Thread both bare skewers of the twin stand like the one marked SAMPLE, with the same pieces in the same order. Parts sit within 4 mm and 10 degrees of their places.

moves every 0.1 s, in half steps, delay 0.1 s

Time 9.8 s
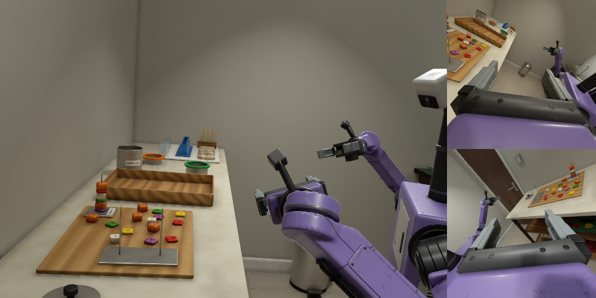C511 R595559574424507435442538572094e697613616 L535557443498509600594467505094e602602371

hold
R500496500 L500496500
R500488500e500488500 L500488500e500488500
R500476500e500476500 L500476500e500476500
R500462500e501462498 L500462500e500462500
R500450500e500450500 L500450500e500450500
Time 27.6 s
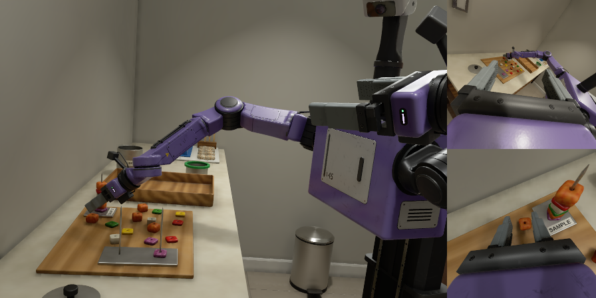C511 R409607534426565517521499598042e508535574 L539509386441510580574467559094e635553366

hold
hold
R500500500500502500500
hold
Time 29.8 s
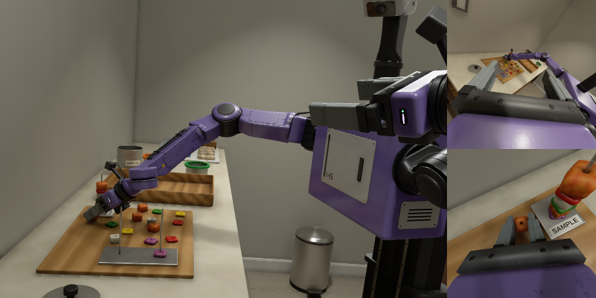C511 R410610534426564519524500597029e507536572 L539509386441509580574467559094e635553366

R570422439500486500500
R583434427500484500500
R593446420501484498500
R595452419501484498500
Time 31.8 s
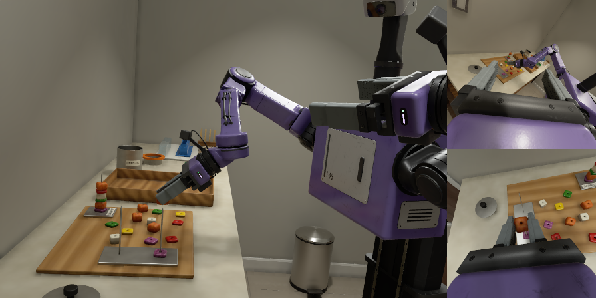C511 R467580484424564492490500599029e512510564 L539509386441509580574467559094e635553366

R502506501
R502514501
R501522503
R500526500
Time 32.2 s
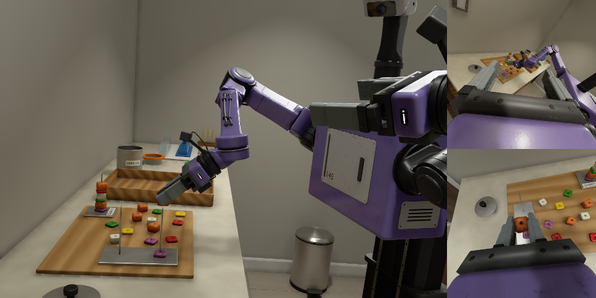C511 R468582484424564492490500599029e512511564 L540509386441509580574467559094e635553366

R500532500
R500546500
R500562500
R500574500
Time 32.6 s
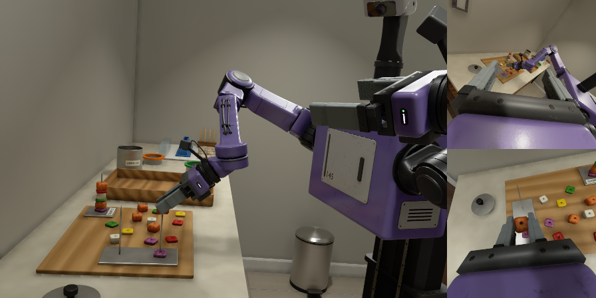C511 R468589484424564493490500599029e510514562 L540509386441509580574467559094e635553366

R500582500
R500584500
R500584500
R500576500
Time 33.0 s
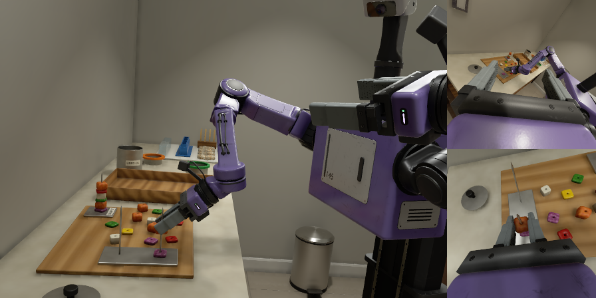C511 R467603484424564493490500599029e507521558 L540509386441509580574467559094e635553366

R502564501
R500542500
R502522501500500500515
hold
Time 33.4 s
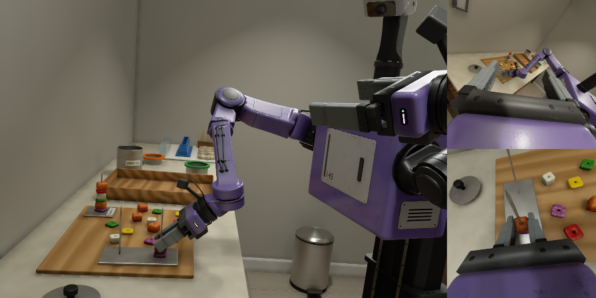C511 R468612484424564492490500599042e506527555 L539509386441509580574467559094e635553366

hold
hold
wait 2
R525486503
R548474510
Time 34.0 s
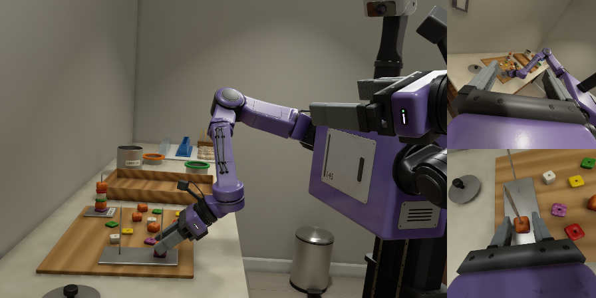C511 R468612484424564493490499599044e506526555 L539509386441509580574467559094e635553366

R564462533500502500500
R560462561501506498500
R526472595501510498500
R489488618501512498500
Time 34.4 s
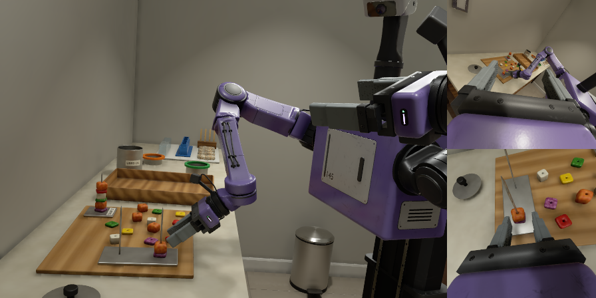C511 R478606492424565494492500600044e508520562 L540509386441509580574467559094e635553366

R463500631501512498500
R453504634501512498500
R453504634501512498500
R453502634501512498500
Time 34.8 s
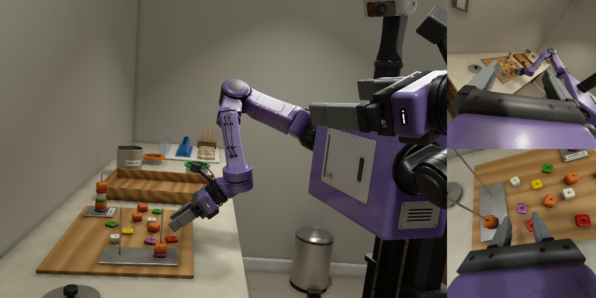C511 R472606511424565499498500600044e514520582 L539509386441509580574467559094e635553366

R453502634500512500500
R453504634498514499500
R453504634500514500500e576530598
R453504634501514498500e581536591
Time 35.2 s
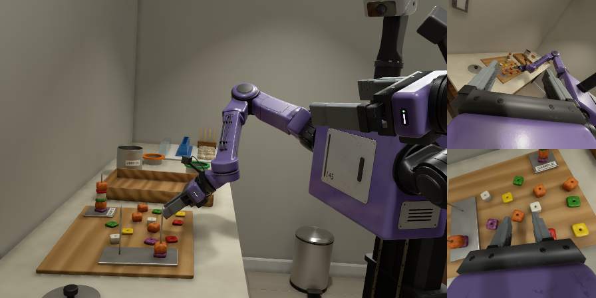C511 R463606537425566504506500600044e526525602 L540509386441509580574467559094e635553366

R452502632501512498500e583546581
R454502626501512498500
R461504609500510500500
R472504586500508500500
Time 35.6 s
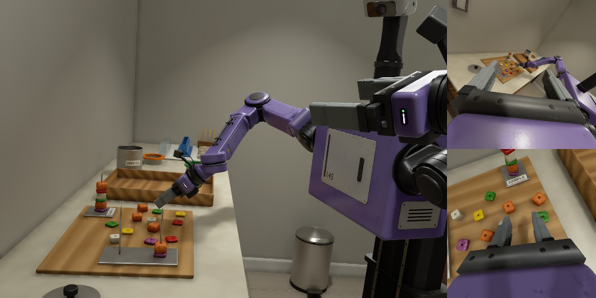C511 R455607558426567509512500599044e540533614 L540509386441509580574467559094e635553366

R483502551
hold
hold
hold
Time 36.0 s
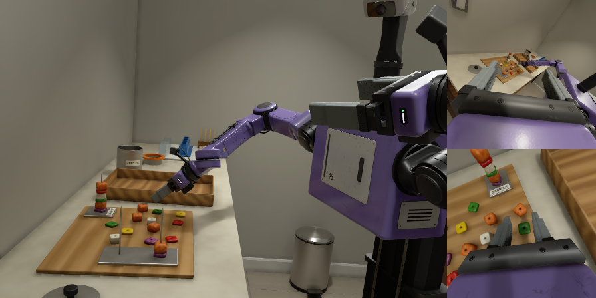C511 R453607565426567510514500599044e544538618 L540509386441509580574467559094e635553366

R500500500
hold
R500512500
R500534500
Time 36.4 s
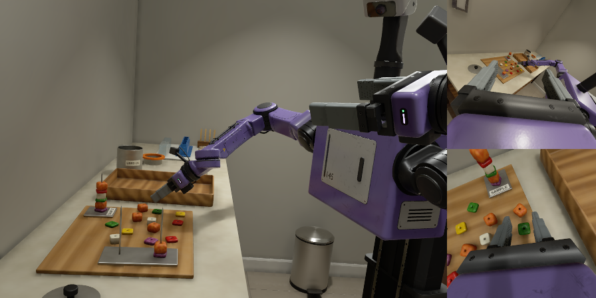C511 R453607565426567511514500599044e544538617 L540509386441509580574467559094e635553366

R501550498500500500496
R501558498
R499546497
R500528500500500500496
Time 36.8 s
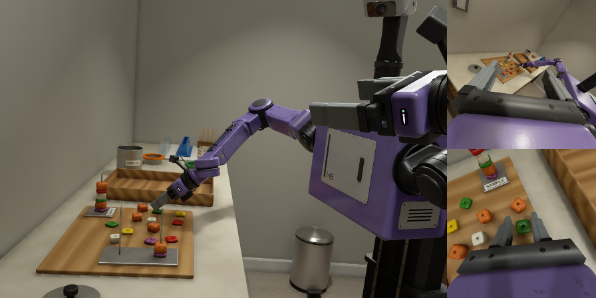C511 R453616564426567511514500599040e538535614 L539509386441509580574467559094e635553366

hold
R502500501500500500496
hold
R500500500500500500496
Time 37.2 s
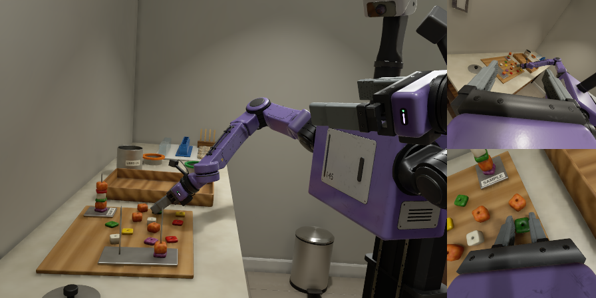C511 R453617564426567511514500599031e538535613 L540509386441509580574467559094e635553366

hold
hold
R501472498
R502446490500498500496
R505420464500496500500
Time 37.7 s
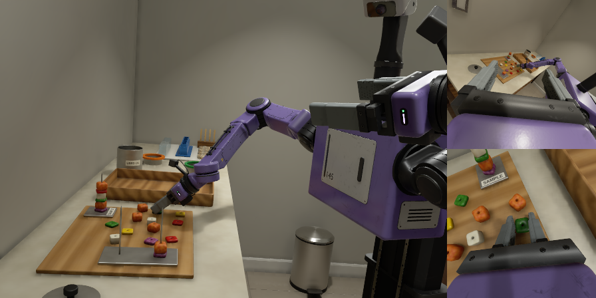C511 R453614564426567511514500599030e540535615 L539509386441509580574467559094e635553366

R513414432500492500500
R518422402500490500500
R521436382501488498500
R521448371501488498500
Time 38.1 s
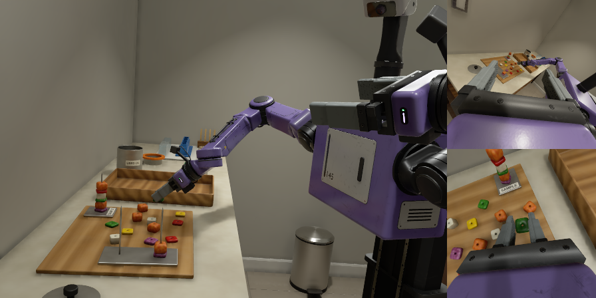C511 R455602553426566508510500599030e536528611 L540509386441509580574467559094e635553366

R522452369500488500500
R524452370500488500500
R524452370498488499500
R525452368498488499500
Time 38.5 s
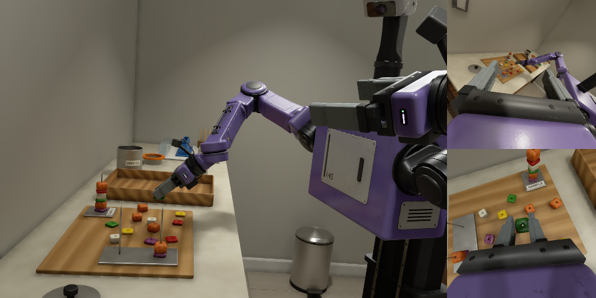C511 R459593531425567503504499600030e525516597 L539509386441509580574467559094e635553366

R525452368498488499500
R525452368500488500500
R524452370500488500500
R524458370500488500500
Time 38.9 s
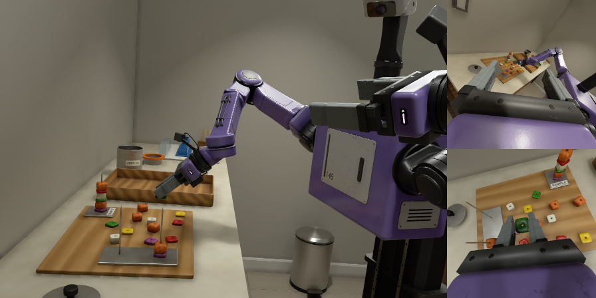C511 R463585509426567498497499600030e518509581 L539509386441510580574467559094e635553366

R523466372498488499500
R520482390498490499500
R516496414498492499500
R511504449
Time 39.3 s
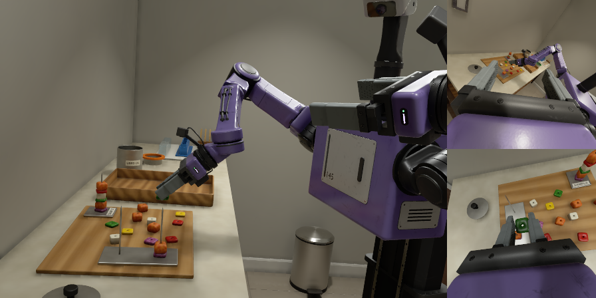C511 R467580489426567494491500600030e515506566 L540509386441509580574467559094e635553366

hold
R502500494
hold
hold
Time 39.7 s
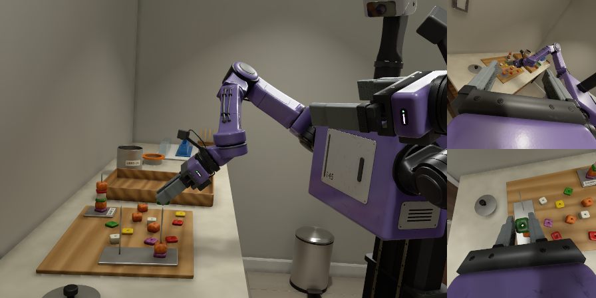C511 R468581484426567492490500599030e514507563 L540509386441509580574467559094e635553366

hold
R500502500
R497504501
R497510501
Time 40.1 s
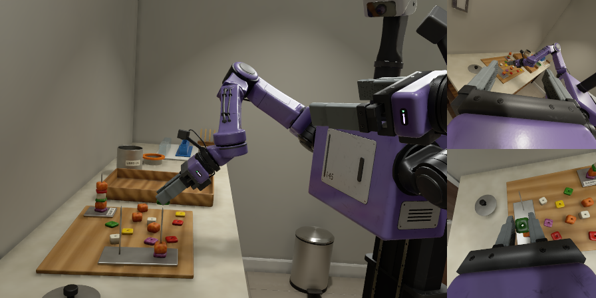C511 R468581484426567492490500599030e514507563 L539509386441509580574467559094e635553366

R497518501
R500526500
R500530500
R500540500
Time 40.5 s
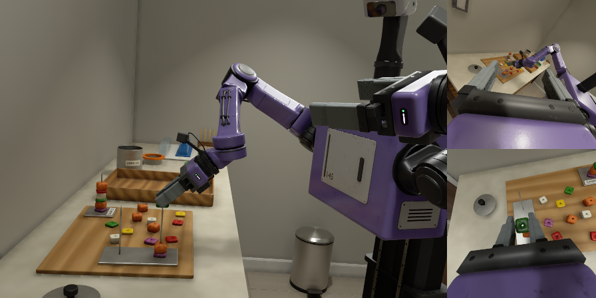C511 R467584484426567492490500599030e513508562 L539509386441509580574467559094e635553366

R500556500
R500574500
R500586500
R500582500
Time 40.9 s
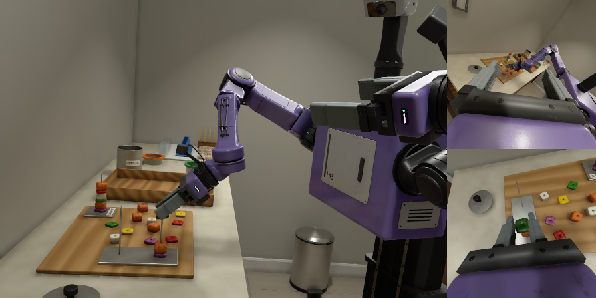C511 R467594484426567492490500599030e510514559 L540509386441509580574467559094e635553366

R502574501
R502556501
R502534501
R500516500502500501515
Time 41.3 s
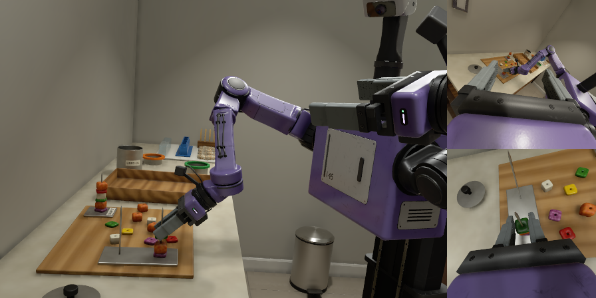C511 R467605484426567492490500599030e508519556 L539509386441509580574467559094e635553366

hold
hold
hold
hold
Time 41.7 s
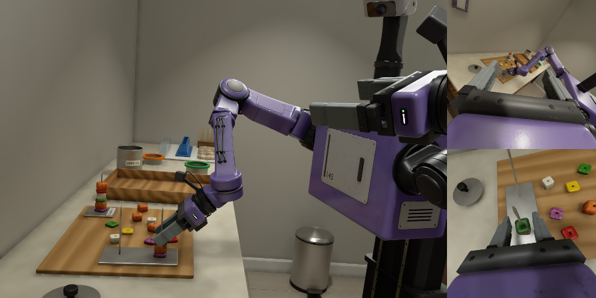C511 R467607484426567493490499599045e508520555 L539509386441509580574467559094e635553366

hold
R526494504
R550488510
R561484536
R545484566499500502497
R509492595
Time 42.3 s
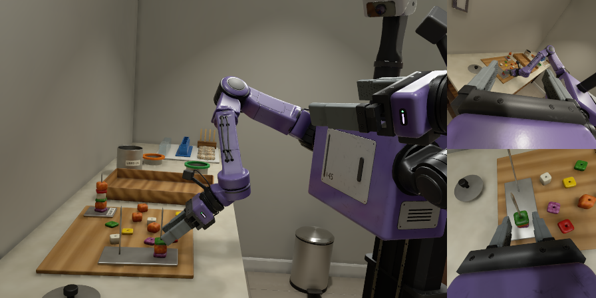C511 R475604488426567493489499599042e509516559 L540509386441509580574467559094e635553366

R470500613
R444508620
R437510621
R435510621499500502500e543514613
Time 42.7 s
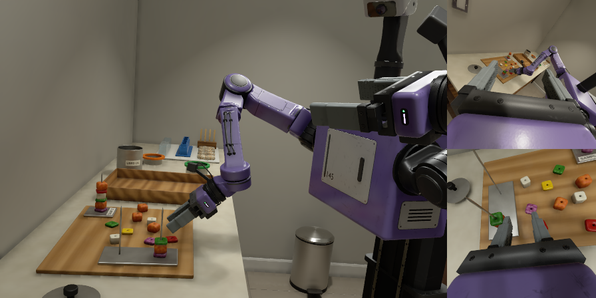C511 R470605505426566492490500599042e513517578 L539509386441509580574467559094e635553366

R437508620499500502496e549518607
R437508620
R439508616
R447506600
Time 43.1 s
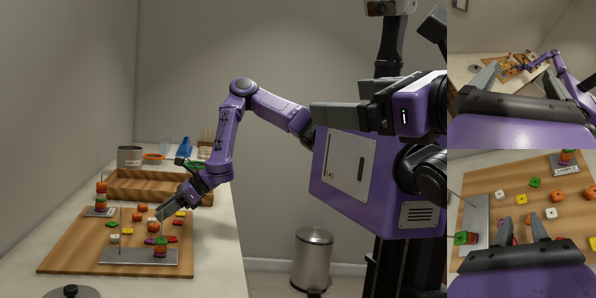C511 R459606525425566492489500599038e522520596 L540509386441509580574467559094e635553367

R460506577
R477502545
R488500521
hold
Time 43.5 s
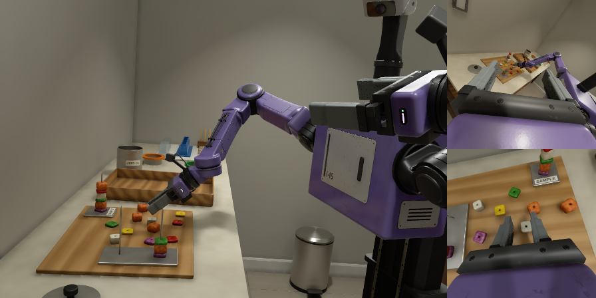C511 R453607538425566492489500599038e527523603 L539509386441509580574467559094e635553367

hold
R500500500499500502500
hold
hold
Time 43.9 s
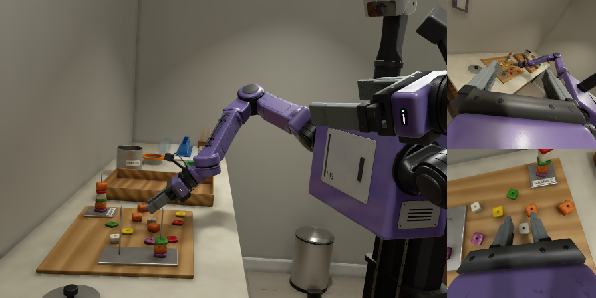C511 R453607538425565492489500599038e527523603 L539509386441509580574467559094e635553367

hold
R501522498
R501542498500502500496
R500556500
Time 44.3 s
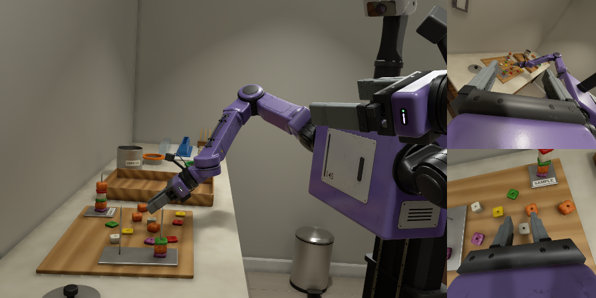C511 R453608538425565492489500599036e526524602 L540509386441509580574467559094e635553367

R500550500500500500496
R500534500
R502518501500500500496
hold
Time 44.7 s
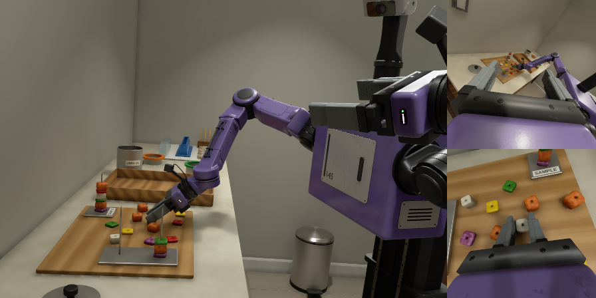C511 R453616538425565492490500599027e523527600 L539509386441510580574467559094e635553367

R502502501500500500496
hold
hold
R500502500500500500496
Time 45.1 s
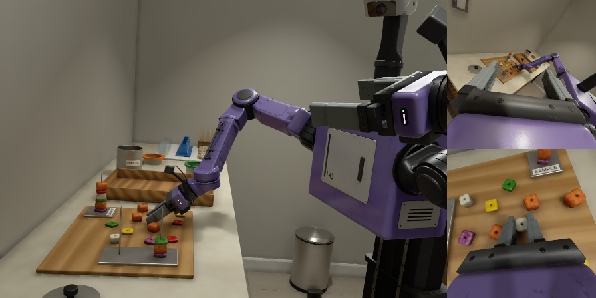C511 R453617538424565492490500599026e523527600 L539509386441509580574467559094e635553367

hold
hold
R501474498
R501446492
R508414469
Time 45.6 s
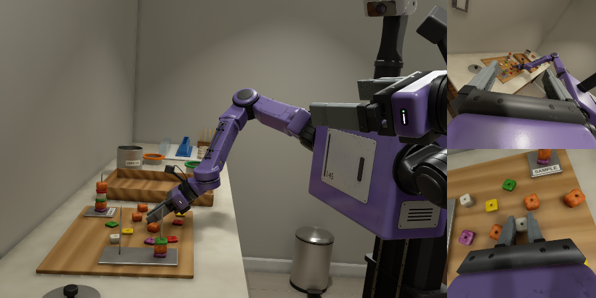C511 R453613537424565492490500599025e525526601 L539509386441509580574467559094e635553367

R518404441
R525408411
R528418393
R530428383
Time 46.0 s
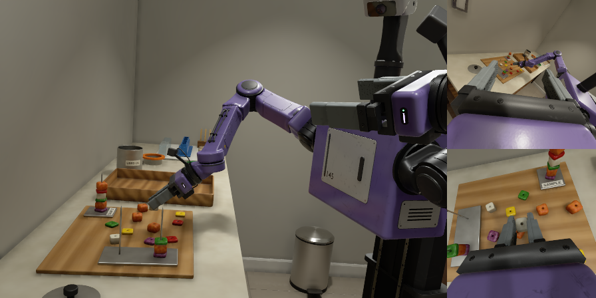C511 R457597523424565492490500600025e523517595 L540509386441509580574467559094e635553367

R532430382e471438408
R535432381
R535432381
R535438379
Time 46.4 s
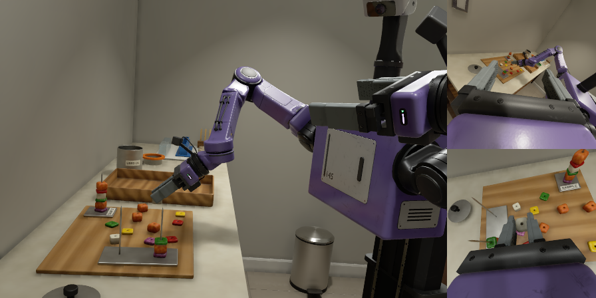C511 R462586505424565493490500600025e519507579 L539509386441509580574467559094e635553367

R533448380
R529470396
R523490417
R515500450
